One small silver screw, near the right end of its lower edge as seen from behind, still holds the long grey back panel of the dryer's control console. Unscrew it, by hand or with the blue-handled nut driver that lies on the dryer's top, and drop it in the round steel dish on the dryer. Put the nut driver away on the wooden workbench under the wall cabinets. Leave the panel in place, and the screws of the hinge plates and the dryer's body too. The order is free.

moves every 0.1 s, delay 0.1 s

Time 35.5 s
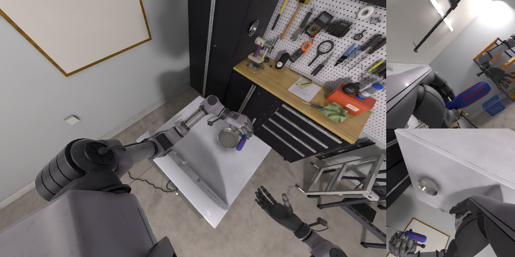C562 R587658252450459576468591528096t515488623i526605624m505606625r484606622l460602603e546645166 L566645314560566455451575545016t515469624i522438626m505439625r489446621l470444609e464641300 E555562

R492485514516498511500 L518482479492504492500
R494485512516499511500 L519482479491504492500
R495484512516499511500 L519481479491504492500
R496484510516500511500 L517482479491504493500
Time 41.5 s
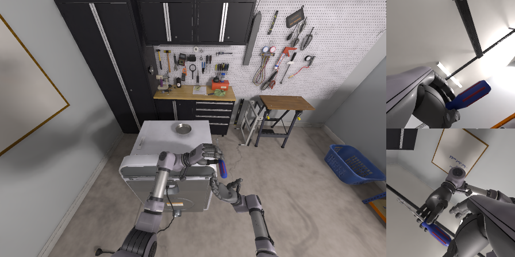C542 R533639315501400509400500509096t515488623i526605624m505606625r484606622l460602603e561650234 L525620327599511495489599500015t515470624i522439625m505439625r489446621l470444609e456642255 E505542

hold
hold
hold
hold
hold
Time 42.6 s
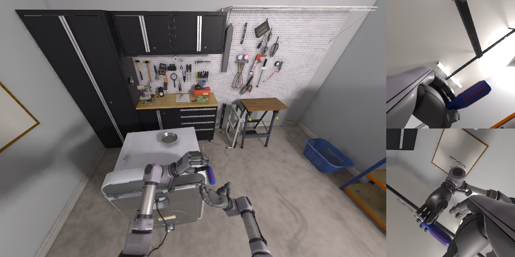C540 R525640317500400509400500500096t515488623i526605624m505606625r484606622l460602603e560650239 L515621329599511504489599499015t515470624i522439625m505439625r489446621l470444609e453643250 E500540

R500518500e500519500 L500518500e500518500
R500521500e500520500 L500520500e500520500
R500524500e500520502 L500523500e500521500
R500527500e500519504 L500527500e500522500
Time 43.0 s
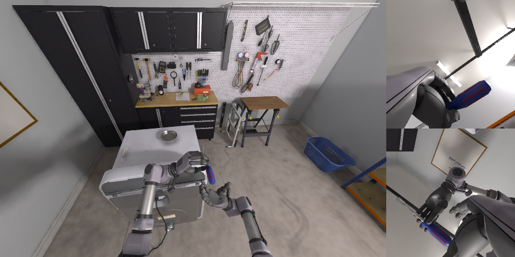C540 R525640317500400509400500500096t515488623i526605624m505606625r484606622l460602603e560650239 L515621328599511504489599499015t515470624i522439625m505439625r489446621l470444609e453643250 E500540

R500524500e500519503 L500525500e500521500
R500523500e500520502 L500524500e500521500
R500521500e500521501 L500521500e500521500
R500521500e500521500 L500521500e500522500
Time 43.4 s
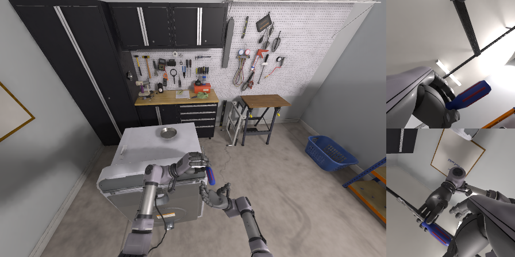C540 R525642317500400509400500500096t515488623i526605624m505606625r484606622l460602603e560650240 L515622328599511504489599499015t515470624i522439625m505439625r489446621l470444609e453643250 E500540

R500519500e500522499 L500519500e500521500
R500520500e500521499 L500519500e500521500
R500522500e500520501 L500521500e500521500
R500521500e500521500 L500521500e500521500
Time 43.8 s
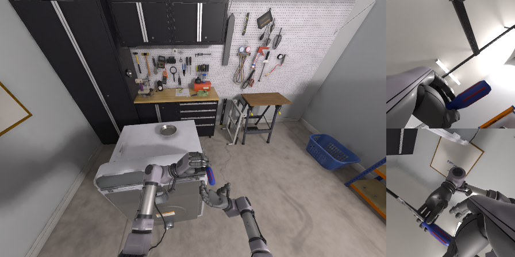C540 R525642317500400509400500499096t515488623i526605624m505606625r484606622l460602603e560650240 L515622328599511504489599499015t515470624i522439625m505439625r489446621l470444609e453643250 E500540

R500520500e500522499 L500520500e500521500
R500521500e500521500 L500521500t507460480i498528486r500503499e500521500
R500521501e500520501 L500521500e500521500
R500521501e500522500 L500521500e500522500
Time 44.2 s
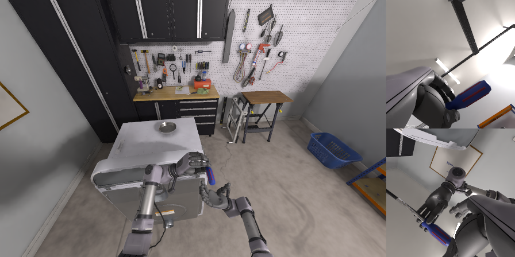C540 R525642317500400509400500500096t515488623i526605624m505606625r484606622l460602603e560650240 L515622328599511504489599499015t515470624i522439625m505439625r489446622l470444609e453643250 E500540

R500521500e500522500 L500521500e500522500
R500522500e500523499 L500522500e500522500
R500521500e500523499 L500521500e500522500
R500522500e500522500 L500521500e500521500
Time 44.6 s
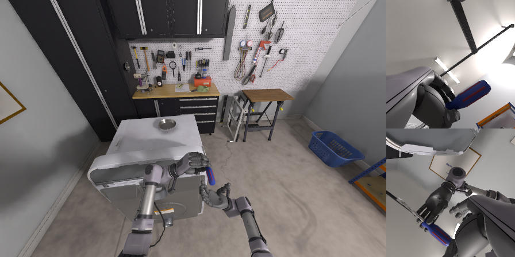C540 R525642317500400509400500500096t515488623i526605624m505606625r484606622l460602603e560650241 L515622328599511504489599499016t515470624i522439625m505439625r489446622l470444609e453643250 E500540

R500523500e500522500 L500522500e500522500
R500523500e500521500 L500523500e500522500
R500521500e500522500 L500522500e500521500
R500520500e500522499 L500520500e500521500
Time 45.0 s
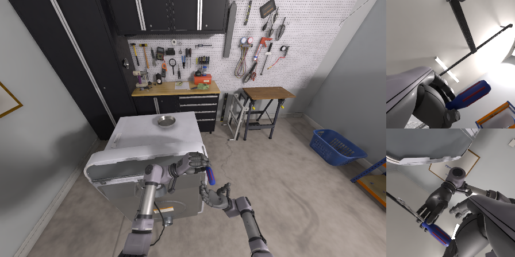C540 R525642317500400509400500500096t515488623i526605624m505606625r484606622l460602603e560650241 L515622328599511504489599499016t515470624i522439625m505439625r489446622l470444609e453643250 E500540

R500521500e500521500 L500521500e500521500
R500522500e500521500 L500521500e500521500
R500521500e500521500 L500521500e500521500
R500520500e500522499 L500520501e500521500
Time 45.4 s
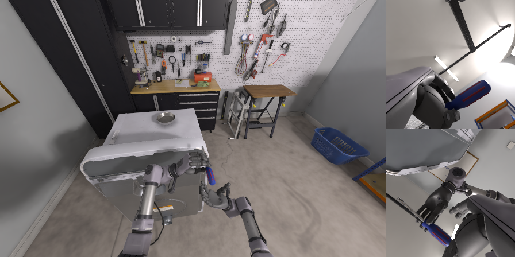C540 R525642317500400509400500500096t515488623i526605624m505606625r484606622l460602603e560650241 L515622328599511504489599499016t515470624i522439625m505439625r489446622l470444609e453643250 E500540

R500521500e500521499 L500521500e500521500
R500521500e500521500 L500521500e500521500
R500521500e500521500 L500521500e500521500
R500521500e500522500 L500521500e500521500
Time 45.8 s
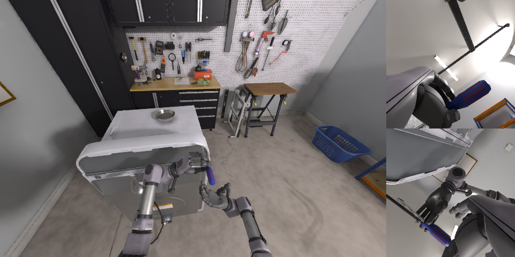C540 R525642317500400509400500500096t515488623i526605624m505606625r484606622l460602603e560650240 L515622328599511504489599499016t515470624i522439625m505439625r489446622l470444609e453643250 E500540

R500521500e500521500 L500521500e500521500
R500522500e500521500 L500522500e500521500
R500521500e500521500 L500521500e500521500
R500520500e500521499 L500520500e500521500
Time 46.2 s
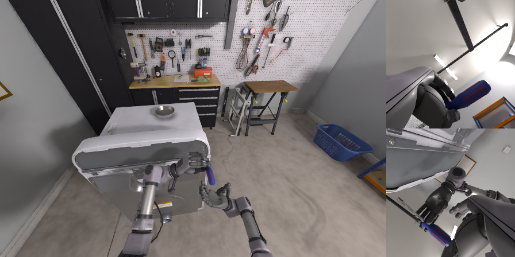C540 R525642317500400509400500500096t515488623i526605624m505606625r484606622l460602603e560650240 L515622328599511504489599499016t515470624i522439625m505439625r489446622l470444609e453643250 E500540

R500520500e500521500 L500520500e500521500
R500521500e500521500 L500521500e500521500
R500521500e500521500 L500521500e500521500
R500519500e500522498 L500518500e500521500
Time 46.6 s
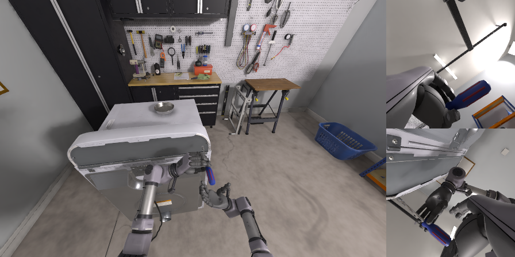C540 R525642317500400509400500500096t515488623i526605624m505606625r484606622l460602603e560650240 L515622328599511504489599499016t515470624i522439625m505439625r489446622l470444609e453643250 E500540

R500516500e500524495 L500515500e500521500
R500512500e500520496 L500512500e501518500
R500509500e500513498 L500509500e500512500
R500505500e500505500 L500505500e500505500
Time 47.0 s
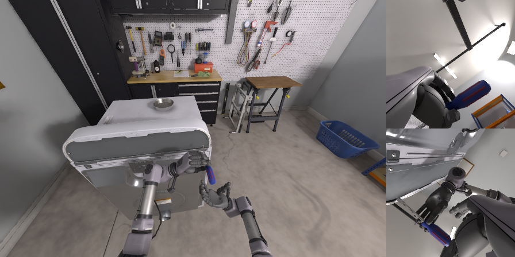C540 R525640317500400509400500500096t515488623i526605624m505606625r484606622l460602603e560651239 L515621328599511504489599499016t515470624i522439625m505439625r489446622l470444609e453643250 E500540

Re500501501
hold
hold
R500502500 L500502500
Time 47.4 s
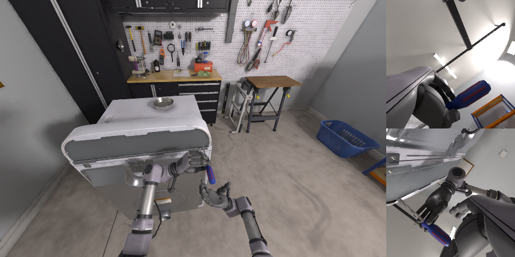C540 R525640317500400509400500500096t515488623i526605624m505606625r484606622l460602603e560651239 L515620328599511504489599499016t515470624i522439625m505439625r489446622l470444609e453643250 E500540

R500506500e500507500 L500507500e500507500
R500514500e500516499 L500515500e500515500
R500523500e500521501 L500522500e500521500
R500528500e500520504 L500527500e499522500
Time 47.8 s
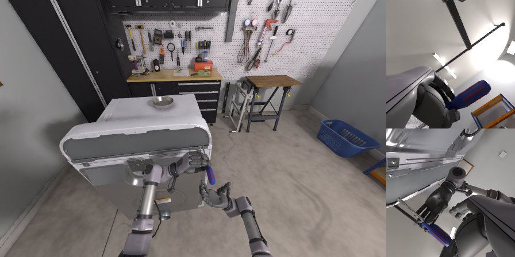C540 R525640317500400509400500500096t515488623i526605624m505606625r484606622l460602603e560649239 L515621328599511504489599499016t515470624i522439625m505439625r489446622l470444609e453641250 E500540

R500526500e500519504 L500527500e499522500
R500523501e500520502 L500523501e500521500
R500520500e500522499 L500520500e500521500
R500516500e500525495 L500515500e500522500
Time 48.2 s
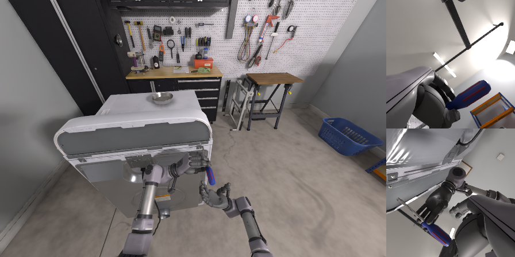C540 R525642317500400509400500500096t515488623i526605624m505606625r484606622l460602603e560649240 L515622329599511504489599499016t515470624i522439625m505439625r489446622l470444609e453641250 E500540

Re500517495 L500508500e500514500
L500501500
hold
hold
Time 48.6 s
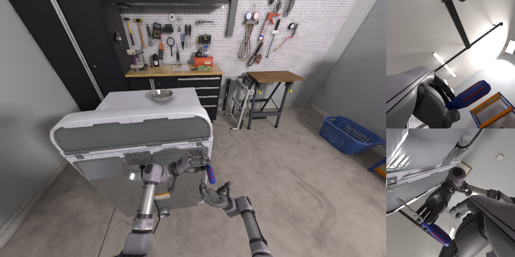C540 R525639317500400509400500500096t515488623i526605624m505606625r484606622l460602603e560651239 L515620328599511504489599499016t515470624i522439625m505439625r489446622l470444609e453643250 E500540

hold
L499501502500500501500
L498501505500500502500
L497500508500500503500t507461481i498529486r500502499
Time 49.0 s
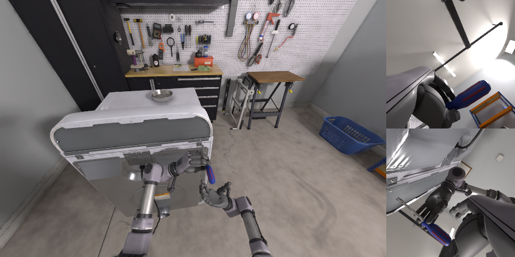C540 R525640317500400509400500500096t515488623i526605624m505606625r484606622l460602603e560651239 L515620329599512504488599499016t515470624i522439625m505439625r489446622l470444609e453642251 E500540

L497500509499501504500
L497500509499501505500
L497500509500501505500
L497500508500500504500
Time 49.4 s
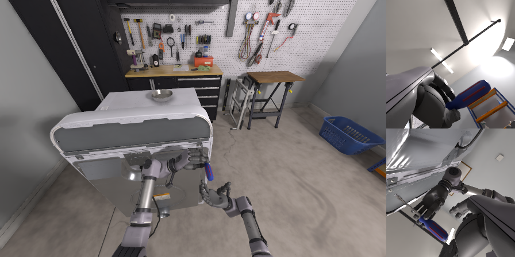C540 R525640317500400509400500500096t515488623i526605624m505606625r484606622l460602603e560651239 L514621333598518503482598498016t516470624i522439625m505439625r489446621l470444609e452639254 E500540

L498501507500500503500
L499501504
hold
hold
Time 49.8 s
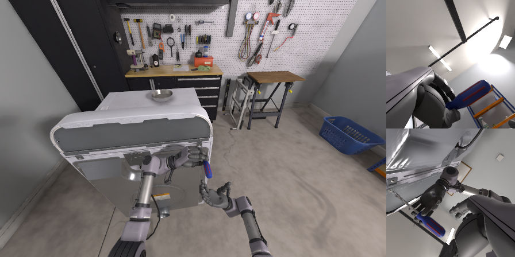C540 R525640317500400509400500500096t515488623i526605624m505606625r484606622l460602603e560651239 L513621335598521503479598499016t516470624i522439625m505439625r489446621l470444609e451637257 E500540

hold
L499500501
L499500503
L500500503501501500500
L500500502
L500499502
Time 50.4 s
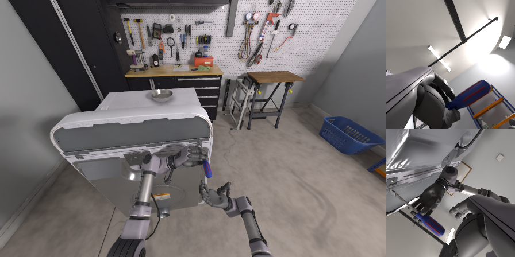C540 R525640317500400509400500500096t515488623i526605624m505606625r484606622l460602603e560651239 L513621336598521502479598500016t516470624i522439625m505439625r489446621l470444609e451636258 E500540

L499500502
L500500502500500499500
L500501502500500497500
L500501502501499494500
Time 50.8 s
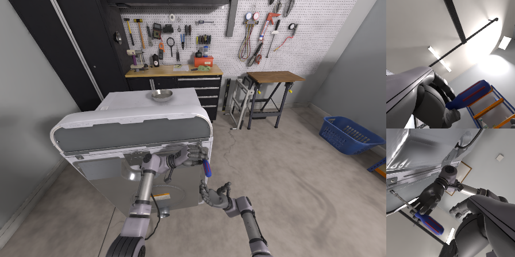C540 R525640317500400509400500500096t515488623i526605624m505606625r484606622l460602603e560651239 L513621337598520502480598500016t516470624i522439625m505439625r489446621l470444609e450634259 E500540

L499502501501499491500
L499502501501500489500
L500502501502500488500
L501502501502500489500
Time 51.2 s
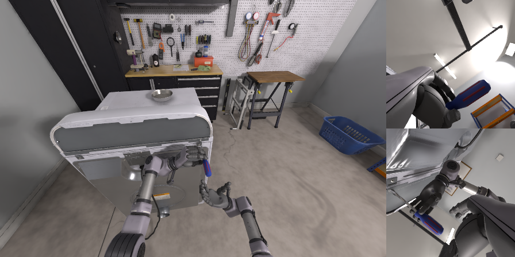C540 R525640317500400509400500500096t515488623i526605624m505606625r484606622l460602603e560651239 L513621337600506503494600501016t516470624i522438625m505440625r489446621l470444609e450633261 E500540

L500502501501500491500t505461481r500502499
L500500501501500494500
L500500501
hold
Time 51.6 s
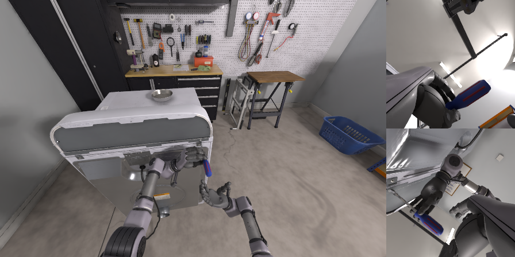C540 R525640317500400509400500500096t515488623i526605624m505606625r484606622l460602603e560651239 L513621337600495503505600503016t516470624i522439625m505440625r489446621l470444609e451629264 E500540

hold
L500500500
L500499499
L501499499
L501499500
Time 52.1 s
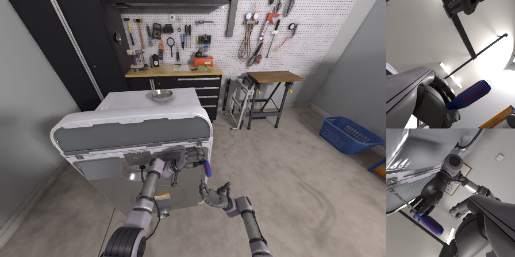C540 R525640317500400509400500500096t515488623i526605624m505606625r484606622l460602603e560651239 L513621337600495503505600503016t515470624i522439625m505439625r489446621l470444609e451629264 E500540

L501499501500500502500
L500498501499500505500
L499498501499500508500
L499499501498500510500
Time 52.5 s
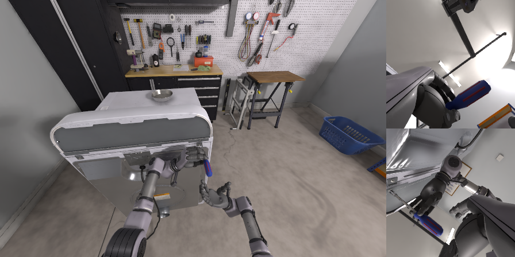C540 R525640317500400509400500500096t515488623i526605624m505606625r484606622l460602603e560651239 L513621337600498503502600503016t515470624i522439625m505439625r489446621l470444609e451630263 E500540

L499498501498500511500
L500497501498500511500
L500498501499500511500
L500498501499500509500
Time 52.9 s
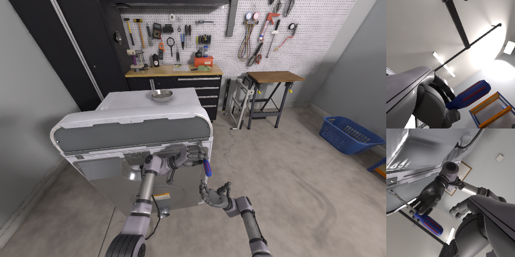C540 R525640317500400509400500500096t515488623i526605624m505606625r484606622l460602603e560651239 L513621337599514503486599500016t515470624i522439625m505439625r489446621l470444609e450634260 E500540

L500498502499500506500
hold
hold
hold
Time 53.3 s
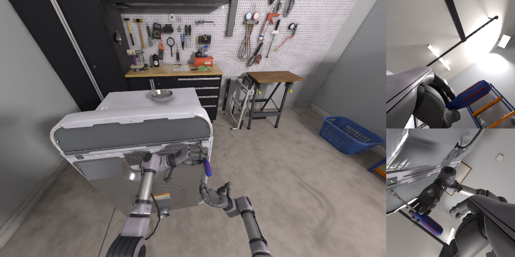C540 R525640317500400509400500500096t515488623i526605624m505606625r484606622l460602603e560650239 L513621337597523502477597499016t515470624i522439625m505439625r489446621l470444609e451634260 E500540

L499499501500500503500
L499499501500500505500
L500498501499500506500
L501499501499500507500
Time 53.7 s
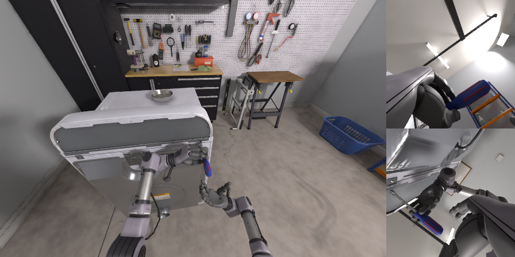C540 R525640317500400509400500500096t515488623i526605624m505606625r484606622l460602603e560651239 L513621337596526502474596499016t515470624i522439625m505439625r489446621l470444609e451634259 E500540

L500498502499500507500
L500498502499500507500
L500498501499499507500
L500498502499499507500
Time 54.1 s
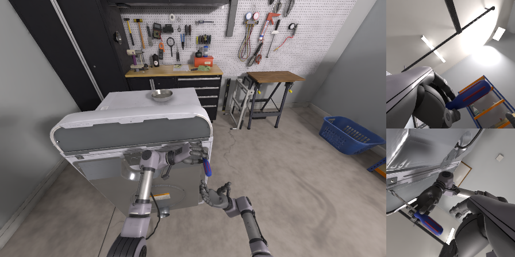C540 R525640317500400509400500500096t515488623i526605624m505606625r484606622l460602603e560651239 L513620337593536501464593497016t515470624i522439625m505439625r489446621l470444609e451634260 E500540

L500499502499500507500
L500498502499500507500t504461482i498529485r500503499
L500498502499500508500
L501498502499500507500
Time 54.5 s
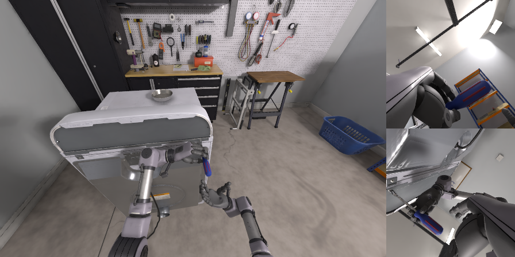C540 R525640317500400509400500500096t515488623i526605624m505606625r484606622l460602603e560650239 L513620337589545501455589495016t515470624i522439625m505439625r489446621l470444609e452634260 E500540

L501498502500500504500
Lt505460481r500501500
hold
hold
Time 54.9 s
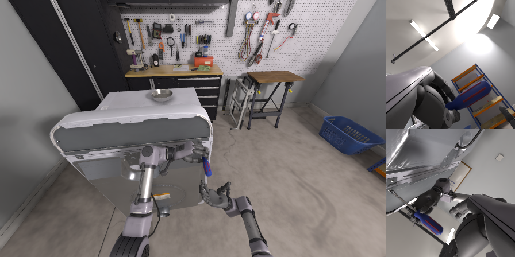C540 R525640317500400509400500500096t515488623i526605624m505606625r484606622l460602603e560651239 L513620337586551501449586495016t515471624i522439625m505440625r489446621l470444609e454633260 E500540

L500498502500501504500r500499500
L501498502499501508500
L501497502499500509500
L501498501499500509500i498528486r500503498
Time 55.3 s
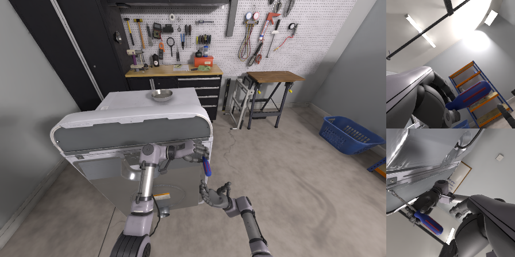C540 R525640317500400509400500500096t515488623i526605624m505606625r484606622l460602603e560651239 L513620337582557500443582494016t515471624i522439625m505440625r489446622l470444609e454632261 E500540

L501498501499500508500
L501498502500500506500t506459480r500505498
L500499502500500505500r500503499
L500498501500501505500
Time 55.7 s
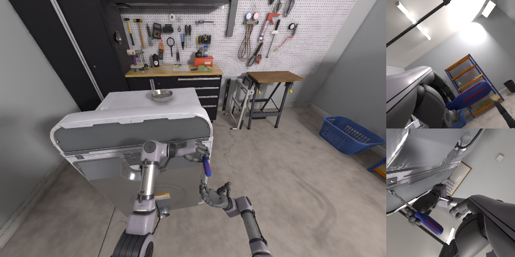C540 R525640317500400509400500500096t515488623i526605624m505606625r484606622l460602603e560651239 L513620337576565499435576493016t515471624i522440625m505440625r489447621l470444609e457631262 E500540

L500498501500501505500
L501498502499500505500
L501498502499500505500
L501498502500500506500
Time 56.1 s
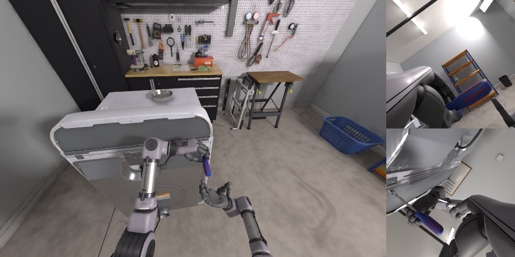C540 R525640317500400509400500500096t515488623i526605624m505606625r484606622l460602603e560651239 L513620337571570498430571492016t515471624i522440625m505440625r489447621l470444609e458629263 E500540

hold
L500499502500500502500
hold
hold
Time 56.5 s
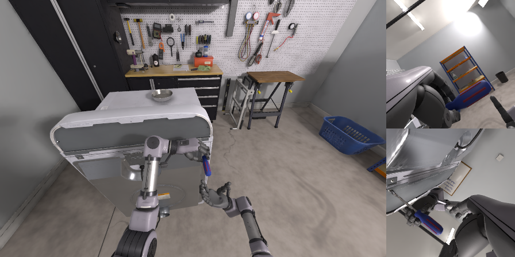C540 R525640317500400509400500500096t515488623i526605624m505606625r484606622l460602603e560651239 L513620337567574498426567491016t515471624i522440625m505440624r489447621l470444609e459628264 E500540

L500496500498500499500
L500493499494500499500
L500490500491501499500
L500489501490501499500
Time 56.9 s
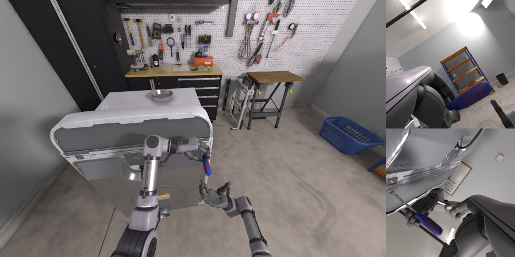C540 R525640317500400509400500500096t515488623i526605624m505606625r484606622l460602603e560651239 L513618336568573494427567488016t514471624i522440625m505440625r489447621l470444609e459627264 E500540

L500491502493500499500
L500497502
L500501502500500498500
L499502501501500496500
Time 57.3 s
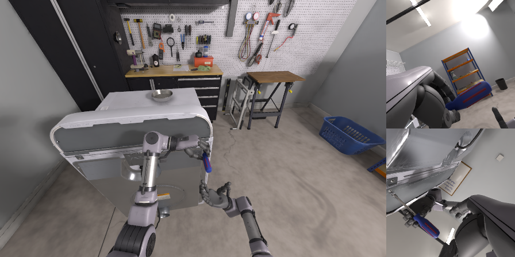C540 R525640317500400509400500500096t515488623i526605624m505606625r484606622l460602603e560651239 L513615337569572488428567482016t514471624i522440625m505440625r489447621l470444609e458625266 E500540

L499502501501499494500
L499502501501498493500
L499503501501499493500
L498503501501499493500
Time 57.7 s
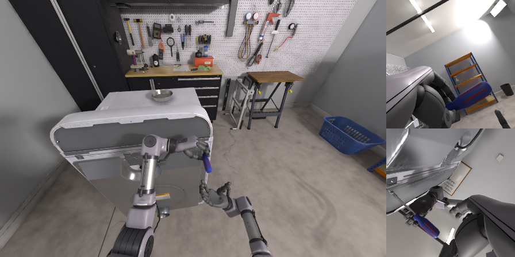C540 R525640317500400509400500500096t515488623i526605624m505606625r484606622l460602603e560651239 L513616337575565490434573482016t514471624i522440625m505440625r489447621l470444609e457627265 E500540

L498503501502499492500
L499504501503499491500
L499505501504499491500
L499504501504498491500
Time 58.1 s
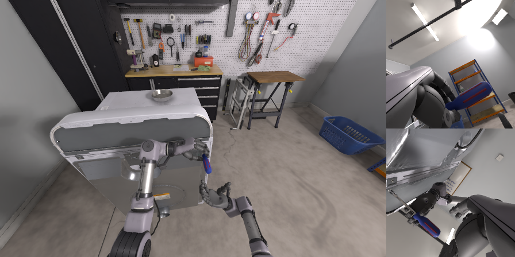C540 R525640317500400509400500500096t515488623i526605624m505606625r484606622l460602603e560650239 L513617337582557492443581485016t514471624i522440625m505440625r489447621l470444609e455630263 E500540

L499503501
hold
hold
hold
L499502501501500496500
